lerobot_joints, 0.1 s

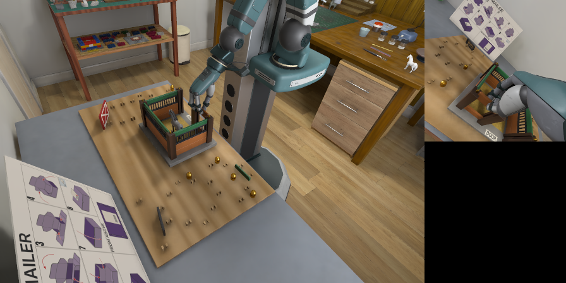R joints 89 9 141 -6 0, 82 -413 142, 0 1 -100, 1 -100 -1, 0, tips 15 39 124, 24 54 125, 7 55 125. Torso joints 607. Base. Camera 639 -786 653, -56 43 -70, 56 83 6
{"j1.pos": 89.0, "j2.pos": 9.4, "j3.pos": 140.6, "j4.pos": -6.4, "j5.pos": 0.4, "grip.pos": 0, "thumb_x.pos": 15.1, "thumb_y.pos": 39.3, "thumb_z.pos": 124.3, "index_x.pos": 24.1, "index_y.pos": 54.4, "index_z.pos": 125.5, "middle_x.pos": 7.1, "middle_y.pos": 54.7, "middle_z.pos": 125.2, "t1.pos": 607.5, "forward.pos": 0.0, "left.pos": 0.0, "turn_left.pos": 0.0}

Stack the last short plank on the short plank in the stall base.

{"j1.pos": 89.0, "j2.pos": 13.5, "j3.pos": 141.0, "j4.pos": -11.0, "j5.pos": 0.4, "grip.pos": 0, "thumb_x.pos": 17.8, "thumb_y.pos": 59.2, "thumb_z.pos": 116.6, "index_x.pos": 21.6, "index_y.pos": 44.4, "index_z.pos": 121.5, "middle_x.pos": 5.6, "middle_y.pos": 43.5, "middle_z.pos": 119.2, "t1.pos": 607.5, "forward.pos": -0.3, "left.pos": 0.0, "turn_left.pos": 0.0}
